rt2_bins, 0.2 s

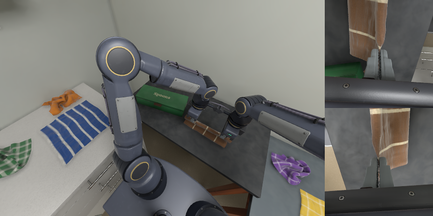R 398 -49 104, -1 0 -100, 100 1 -1, 2. L 397 108 104, 0 0 -100, -100 -1 0, 2. Base. Camera 33 44 629, 50 36 -79, 58 -81 0

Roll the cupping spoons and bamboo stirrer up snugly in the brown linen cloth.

0 107 128 106 128 128 128 252 107 127 106 128 128 128 251 128 128 128
